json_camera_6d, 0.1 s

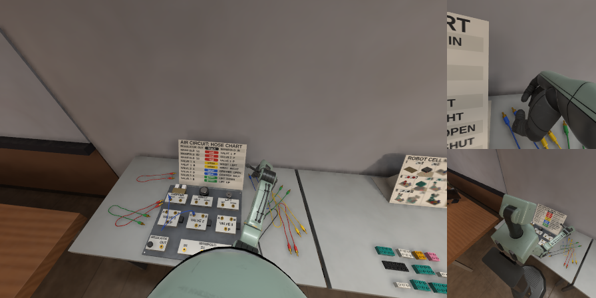R 206 143 984, -26 43 86, 62 -61 49, 11, tips 22 35 129, 24 78 131, 7 52 89, -13 48 80. Base. Head 3 44. Camera 889, 0 -72 -70
{"arm": {"position": [0.206, 0.143, 0.984], "rotation": [-0.738, -0.666, 0.108, 0.622, -0.609, 0.492], "gripper": 0.011, "thumb": [0.022, 0.035, 0.129], "index": [0.024, 0.078, 0.131], "middle": [0.007, 0.052, 0.089], "ring": [-0.013, 0.048, 0.080]}, "base": [0.000, 0.000, 0.000], "head": [0.053, 0.769]}

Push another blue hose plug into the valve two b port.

{"arm": {"position": [0.211, 0.169, 1.013], "rotation": [-0.733, -0.672, 0.107, 0.629, -0.610, 0.483], "gripper": 0.011, "thumb": [0.022, 0.035, 0.129], "index": [0.024, 0.078, 0.130], "middle": [0.007, 0.053, 0.089], "ring": [-0.013, 0.048, 0.080]}, "base": [0.000, 0.000, 0.000], "head": [0.053, 0.770]}
